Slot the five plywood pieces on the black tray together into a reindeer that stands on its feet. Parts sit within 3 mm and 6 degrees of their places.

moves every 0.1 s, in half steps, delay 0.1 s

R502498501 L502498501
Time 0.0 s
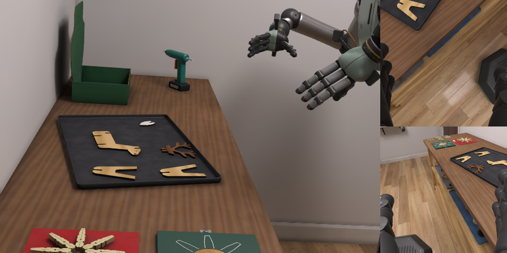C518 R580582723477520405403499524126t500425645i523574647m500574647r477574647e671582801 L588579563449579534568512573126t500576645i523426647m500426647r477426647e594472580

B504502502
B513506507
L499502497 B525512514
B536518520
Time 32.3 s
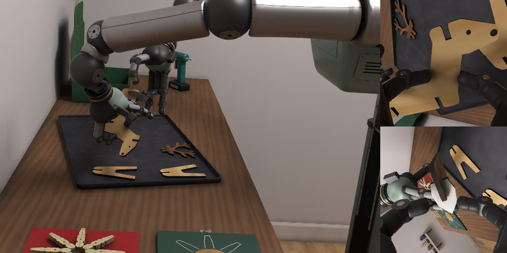C518 R477594604464564432552574543032t500474629i523584642m500524631r477590639e539524714 L469616575529577556437560450029t500526630i523421645m500478631r477421645e526532527

R543446517501522470500i500513491r500510492 Lt500488494m500517492
R545450505502530460500i500511492
R546462492504536452500r500507494e485450473
R544476483505540450500i500504497
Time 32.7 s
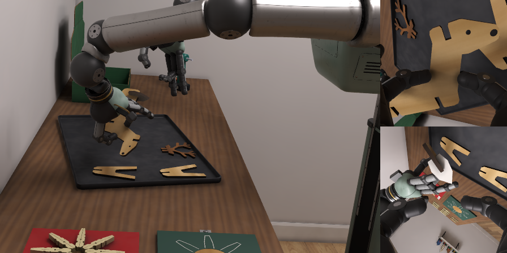C518 R486583607469573439575558531039t500471629i523600632m500527631r477599633e543517717 L469616575529577556437560450029t500525630i523421645m500478631r477421645e526532527

R543490481507544451500r500504497
R542504478508546454500
R542514475508546457500
R540524474512548459500
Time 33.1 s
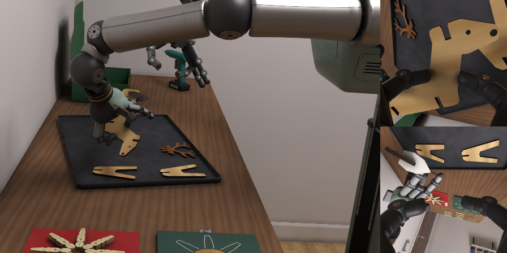C518 R496583603480585451596526505039t500470629i523603629m500527631r477602630e538509709 L469616575529577556437560450029t500525630i523421645m500478631r477421645e526532527

R538536473514550459500
R537548471513552461500
R536556472512552466500e461510427
R538568473516552468500e460516420
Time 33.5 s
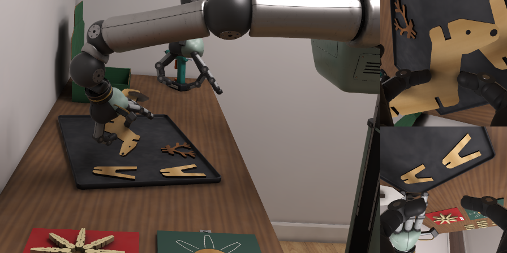C518 R504592598491593464595498469039t500470629i523603629m500527631r477603629e529508695 L469616575529577556437560450029t500525630i523421645m500478631r477421645e526532527

R536578472518552469500
R535588471517548473500
R531592474517546478500
R524584477516538484500
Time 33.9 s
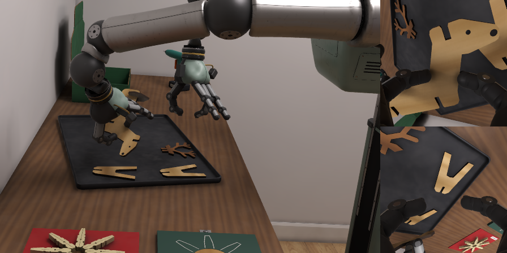C518 R511610592502598479575484436039t500470629i523603629m500527631r477603629e521515678 L469616575529577556437560450029t500525630i523421645m500478631r477421645e526532527

R519574483511528488500
R516562488509520492500
R511552493506516494500e494530469
R507536495504510498500
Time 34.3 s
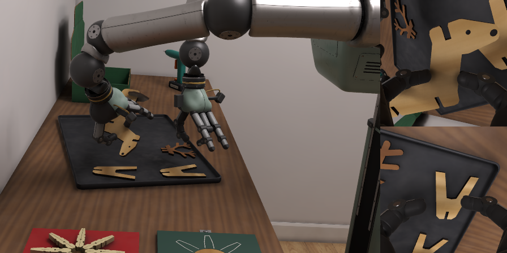C518 R515626589508599487559485421039t500470629i523603629m500527631r477603629e517526666 L469616575529577557437560450029t500525630i523421645m500478631r477421645e526532527

R505526498503506499500
R504512500
hold
R502498501
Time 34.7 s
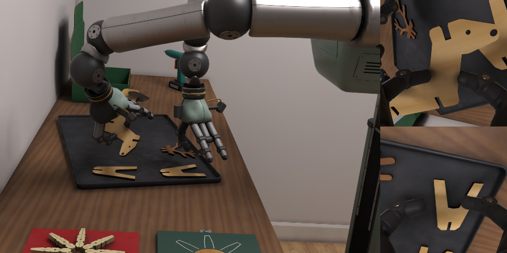C518 R516631588508599488555486418039t500470629i523603629m500527631r477603629e517529663 L469616575529577557437560450029t500525630i523421645m500478631r477421645e526532527

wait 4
R501498503
hold
hold
hold
R503512499t500504500m500496500
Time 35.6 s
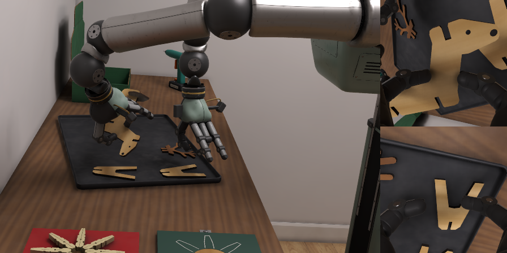C518 R515631588508599488555486418039t500470629i523603629m500527631r477603629e517529663 L469616575529577557437560450029t500525630i523421645m500478631r477421645e526532527

R503524499t500502499m500497499r500499501
R504528500t500505498i500498502m500492497r500496503
R503524499t500502500i500500499m500498500r500500499
R503522499t500501500i500500499m500497499r500501500
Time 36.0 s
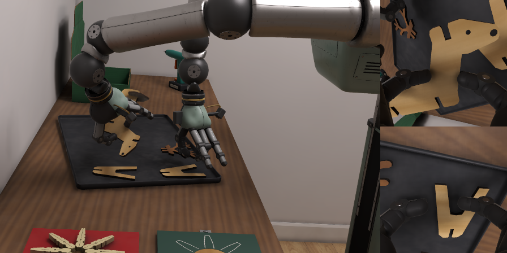C518 R516636588508599488555486418031t500474628i523602630m500522629r477600631e517532663 L469616575529577557437560450029t500525630i523421645m500478631r477421645e526532527

R503518499t500505498i500498501m500492497r500498502
R502516501t500501501i500503498m500501501r500501499
R502514501t500501501i500502498r500501499
R502510501t500499501i500503498
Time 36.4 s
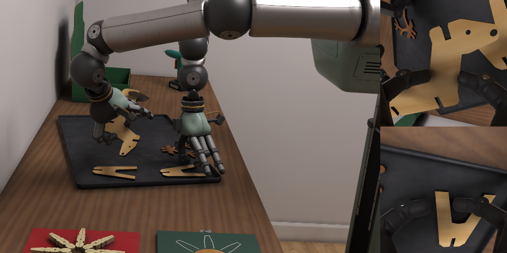C518 R516640588508599488555486418026t500476628i523598633m500519629r477600631e517535662 L469616575529577557437560450029t500525630i523421645m500478631r477421645e526532527

R503506499i500504496
Ri500504496
R503504499
Ri500502498
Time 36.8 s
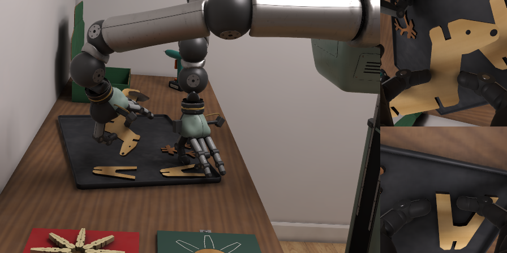C518 R516641588508599488555486418029t500476628i523601630m500523631r477602629e517536661 L469616575529577557437560450029t500525630i523421645m500478631r477421645e526532527

Rt500499502
Rt500500502m500498500
Rt500504502m500495500
Rm500495500
Rm500495500
Rt500502501m500495500
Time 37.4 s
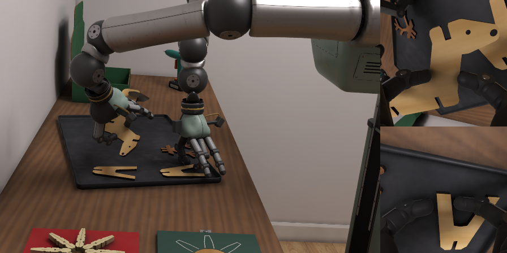C518 R516641588507599488555486418022t500479628i523602629m500519631r477602629e517536661 L469616575529577557437560450029t500525630i523421645m500478631r477421645e526532527

R505502498t500502501m500495500
Rt500502501m500495500
Rt500503501m500495500
Rt500503501m500495500
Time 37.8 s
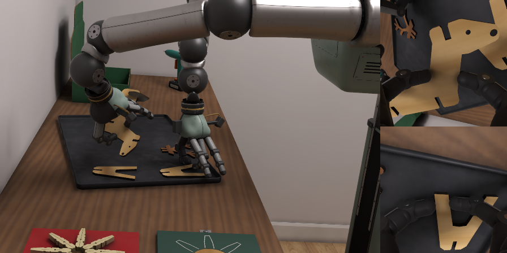C518 R516641588508599488555486418014t500482628i523602629m500513631r477602629e517536661 L469616575529577557437560450029t500525630i523421645m500478631r477421645e526532527

Rt500499501m500499499
Rt500499500i500497503m500497498r500498502
Ri500496504r500497503
Rt500501500i500495504m500496498r500495504
Ri500494505r500494505
Rr500494505
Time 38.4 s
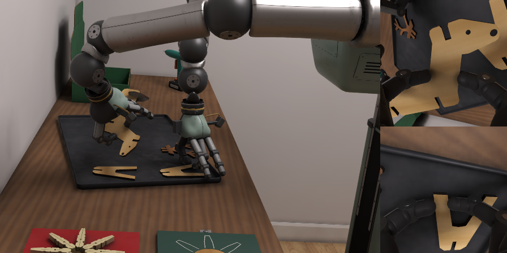C518 R516641588508599488556486418012t500482627i523599632m500512630r477600631e517536661 L469616575529577557437560450029t500525630i523421645m500478631r477421645e526532527

Ri500494504m500497499r500495504
Ri500496503r500494504
Rt500503500m500496499r500496503 L504496500
R503498502i500496503 L505492503499496497500
R503494502t500504499m500495498 L507486504498490496500
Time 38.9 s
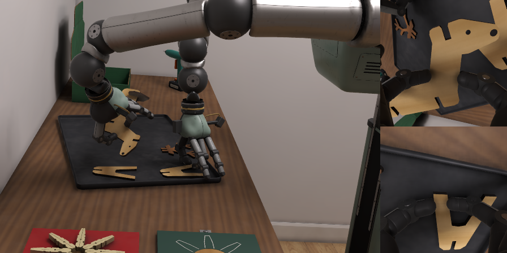C518 R516641588508599488555485418011t500482628i523596634m500511630r477596635e517536662 L469616575529577557438560450029t500525630i523421645m500478631r477421645e526532527

R502488501i500497502 L507482504495484493500
R502484501t500504498m500493497r500498501 L507480504493478489500
R502482501t500505498i500499501 L509480508493472484500
R500480500499502502500i500498501m500492496r500498501 L509480508492468482500
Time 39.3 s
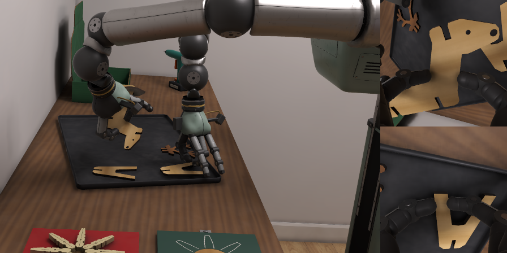C518 R516639588508599488555485418011t500482628i523593637m500511631r477593637e517535662 L470612576526578557449561439029t500525630i523421645m500478631r477421645e526531524

R499474497496502502500t500506497i500497502m500491495r500498502 L509482505492464482500
R498472495496502502500t500507497m500489494r500497502 L509482505492464482500
R498470492494504506500i500497502r500496502 L507482504492464482500
R495470488492508509500t500508496i500497502m500488493r500498501 L507484504493464480500
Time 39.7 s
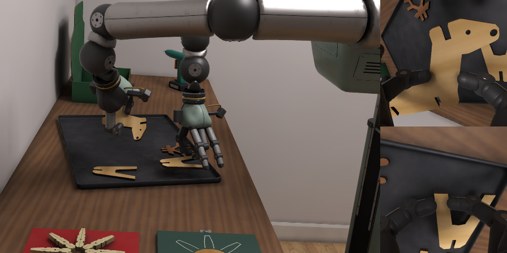C518 R515634587506599486554485417011t500483629i523590639m500511632r477590639e517532664 L471609577522578559477562425029t500525630i523421645m500478631r477421645e527532518

R493474484490510510500i500496502m500487492r500497502 L507486504495464481500e509502473
R490478481488510514500e501492514 L506484506495464481500
R487484479484512516500t500509495i500496502m500485491r500495503e502494513 L507484504495464481500
R484486475483514518500e501508514 L507486504495464481500
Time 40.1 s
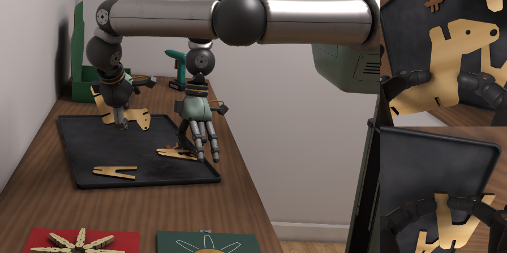C518 R513628583496597477550482415011t500483629i523586641m500511632r477587641e517530667 L471606578517578560507560420029t500525630i523421645m500478631r477421645e529533511

R485490473480514519500t500510495i500496502m500484490r500496502e502514517 L506486506495464481500
R485494473480514519500e500518516 L506486506496464479500
R485496473479514518500t500511494i500496502m500482489r500496502 L506484506496464479500
R483498472479514518500i500496502r500496502 L507486504497464480500
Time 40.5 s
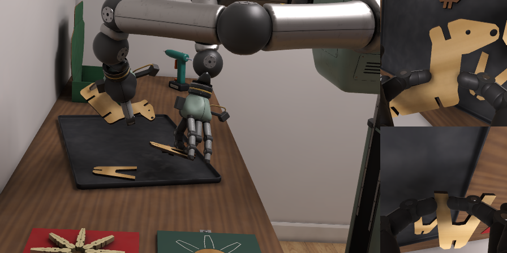C518 R509627577480592466543477413011t500483629i523582643m500512632r477583643e517532670 L472603579512578561537553424029t500525630i523421645m500478631r477421645e531536506

R483498474479514518500 L507486504497464480500
R483498474479514518500 L505486503497464480500e505502487
R484500475477512517500 L506486506499464481500e507500483
R484500475477512517500i500498501r500498501 L506486506500464479500e508502486
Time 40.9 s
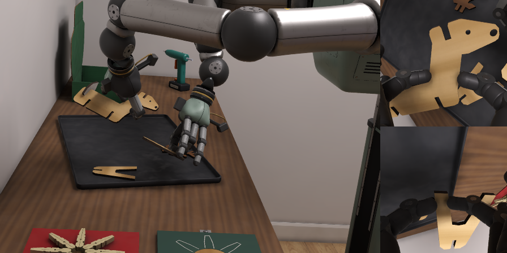C518 R504626571464582455537468413011t500483629i523579644m500511632r477580644e518538673 L472601580507578562564544437029t500525630i523421645m500478631r477421645e533538502

R483500474477512517500 L506486506500464479500e506508490
R483500474477512517500 L504484505500464479500e504512493
R482500476475510516500 L505486503500464479500
R481500473475510516500 L505486503500464479500
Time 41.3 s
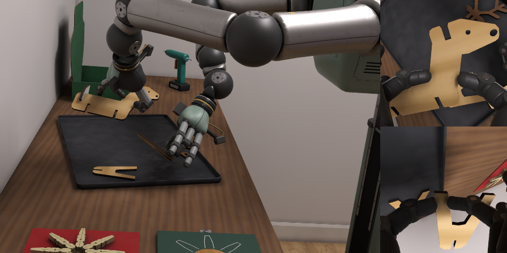C518 R499626565451568446533457416011t500483629i523578645m500511632r477578645e520546675 L473598580502578563585532458029t500525630i523421645m500478631r477421645e535539498

R480502475475510516500 L506484506502464480500
R480500475475510516500e503526483 L506484506503464479500
R478498478476508514500e499518477 L507486504503464479500
R480498479477508512500 L504484505503464479500
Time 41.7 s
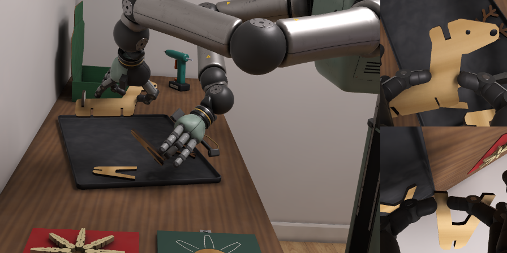C518 R494627560439552440532447422010t500483629i523578645m500511632r477578645e521553674 L473595581497577563597518483029t500525630i523421645m500478631r477421645e537542495

R481496485480508512500 L506484506503466479500
R481494489481506512500 L506482506505466480500
R480492491482504511500 L506482506505466480500
R481492494484504507500e508528493 L506482506504470481500m500518490
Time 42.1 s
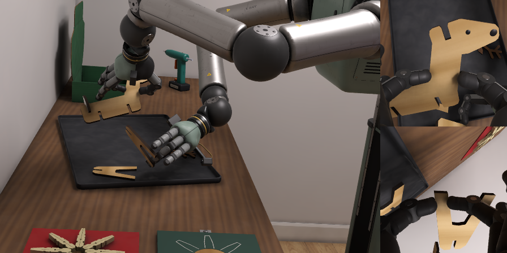C518 R489626557433538437533439428010t500483629i523578645m500511632r477578645e521558669 L474592582492576564599502510029t500525630i523421645m500478631r477421645e539545494

R483492497488504505500e511530501 L505482507503474486500
R486492501492502507500e511526504 L507482508502478488500
R487490502493502505500 L506482506502484492500
R492494502494502503500 L506486506501492494500
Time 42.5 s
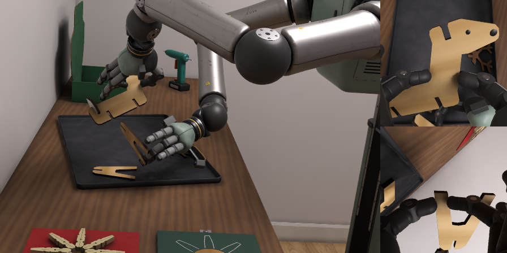C518 R485625556430530436534435432010t500483629i523578645m500511632r477578645e523563669 L475588583488576564595491528029t500525630i523421645m500478631r477421645e539546493

L502492504502496497500
hold
R502498501
hold
hold
